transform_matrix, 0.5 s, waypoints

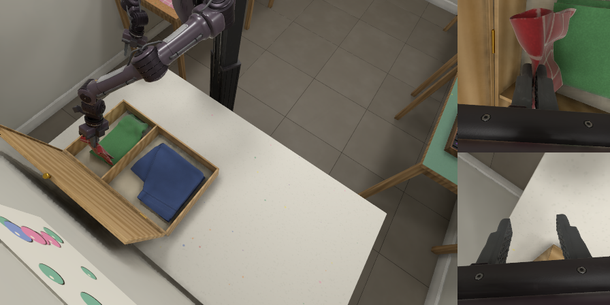R 357 -175 176, 41 0 -91, -80 49 -35, 50. L 678 230 147, 39 20 -90, -79 -42 -44, 3. Base. Camera 477 921 1208, -27 -33 -90, -88 48 9
right matrix: -0.442 -0.800 0.406 0.357 -0.874 0.485 0.004 -0.175 -0.201 -0.353 -0.914 0.176; gripper: 0.050
left matrix: 0.468 -0.793 0.391 0.678 -0.884 -0.421 0.204 0.230 0.003 -0.441 -0.898 0.147; gripper: 0.003
base: 0.000 0.000 0.000

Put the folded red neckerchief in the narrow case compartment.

right matrix: -0.442 -0.800 0.406 0.357 -0.875 0.484 0.003 -0.175 -0.199 -0.354 -0.914 0.176
left matrix: 0.467 -0.768 0.438 0.613 -0.884 -0.403 0.235 0.198 -0.004 -0.497 -0.868 0.078; gripper: 0.001
